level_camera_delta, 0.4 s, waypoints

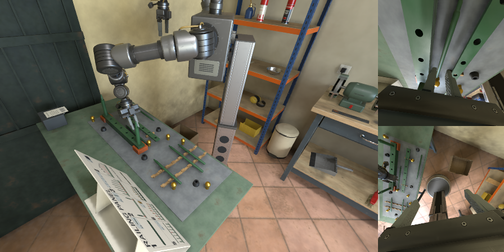R -144 204 1223, 0 100 0, 21 0 98, 110. L -278 640 834, 31 90 -31, 71 0 70, 22. Base. Camera 710, 3 60 80, 100 -6 0

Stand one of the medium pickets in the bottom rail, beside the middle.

R500500499 L512548487500500500500 B500500500
